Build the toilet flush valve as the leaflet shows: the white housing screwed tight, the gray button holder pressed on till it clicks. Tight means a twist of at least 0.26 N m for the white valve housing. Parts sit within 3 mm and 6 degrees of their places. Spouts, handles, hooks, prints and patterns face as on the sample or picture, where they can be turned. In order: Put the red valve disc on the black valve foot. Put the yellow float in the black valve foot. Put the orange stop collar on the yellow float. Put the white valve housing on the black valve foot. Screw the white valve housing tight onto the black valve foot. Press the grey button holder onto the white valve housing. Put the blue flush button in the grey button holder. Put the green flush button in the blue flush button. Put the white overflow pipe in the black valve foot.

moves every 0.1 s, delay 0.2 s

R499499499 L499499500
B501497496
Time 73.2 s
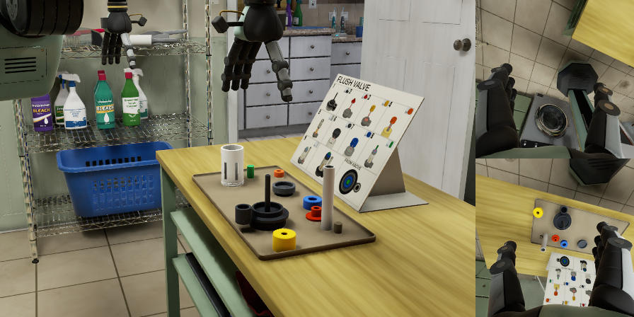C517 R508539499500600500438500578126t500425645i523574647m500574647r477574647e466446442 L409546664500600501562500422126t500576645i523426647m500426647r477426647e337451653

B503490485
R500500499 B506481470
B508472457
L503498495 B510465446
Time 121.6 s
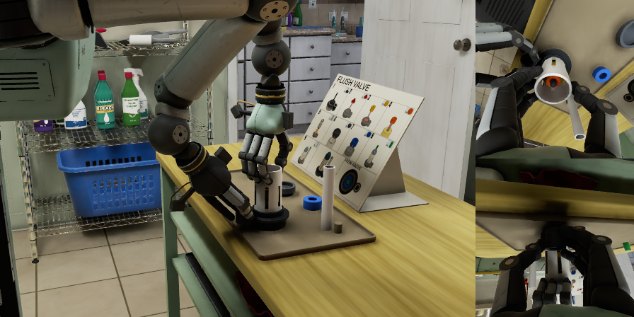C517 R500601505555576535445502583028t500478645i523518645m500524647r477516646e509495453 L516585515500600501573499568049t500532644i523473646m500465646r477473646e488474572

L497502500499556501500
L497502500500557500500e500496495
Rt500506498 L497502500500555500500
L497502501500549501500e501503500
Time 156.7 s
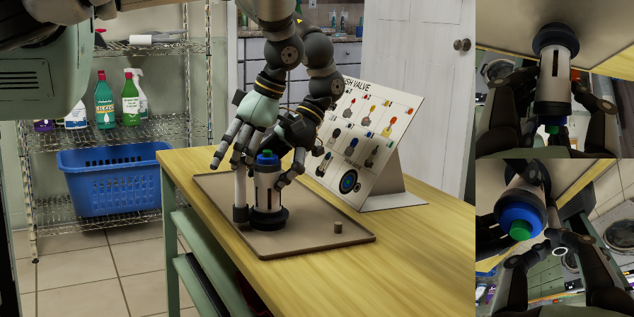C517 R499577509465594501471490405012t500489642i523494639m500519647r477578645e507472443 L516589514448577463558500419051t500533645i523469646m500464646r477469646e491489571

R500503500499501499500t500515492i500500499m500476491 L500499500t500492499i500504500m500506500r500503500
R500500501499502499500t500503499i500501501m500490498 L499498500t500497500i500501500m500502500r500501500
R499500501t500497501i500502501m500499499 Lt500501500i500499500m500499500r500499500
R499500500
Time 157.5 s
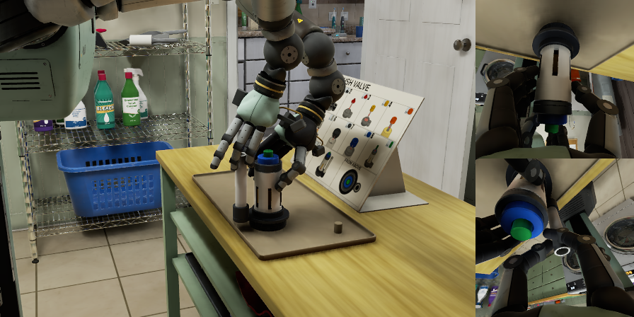C517 R499578510465594501469489406017t500489641i523492638m500523648r477577645e507472443 L516589515448577463558500419055t500535645i523467646m500463647r477467647e491489571

R493476496t500485503i500528507m500508499r500514493 L512479511t500510500i500490500m500491500r500489500
R487469492i500535507m500506499r500514492 L516471516t500510500i500490500m500492500r500490500
R481468488t500491502i500535504m500503499r500513491 L515469521t500506500m500495500
R479470486i500513502m500499500r500512491 L513470523m500499500
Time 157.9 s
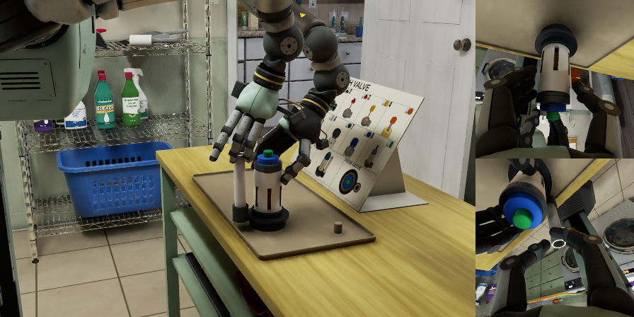C517 R499572509466594501470490405027t500482643i523506642m500527647r477584642e506468441 L520584517448577463558500419065t500540645i523462646m500458647r477462647e491485570

R483479489i500500501m500497500r500510492 L506481517m500501500
R488488493t500498500r500507495 L501492510
R494495497i500494500r500504497 L498499505
Ri500497500
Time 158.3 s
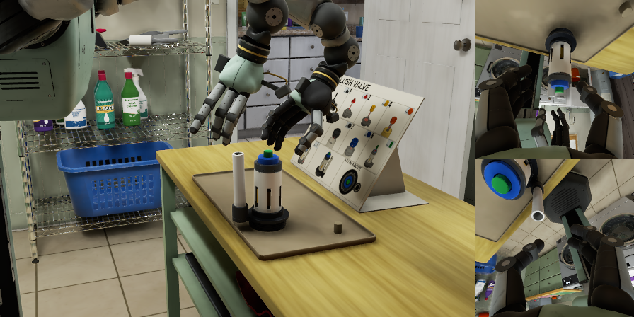C517 R491560504466594501470490405038t500473645i523532646m500529647r477599632e503461433 L525572526448577463558500419074t500546645i523455646m500454647r477455647e489478570

hold
hold
hold
hold
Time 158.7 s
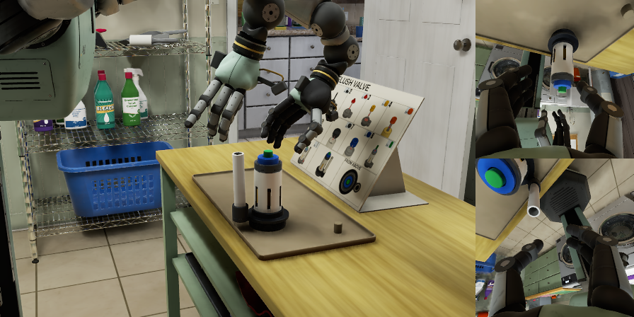C517 R490559503466594501470490405038t500472644i523527646m500527647r477603629e502460431 L525572527448577463558500419074t500546645i523455646m500454647r477455647e489477570

hold
hold
hold
hold
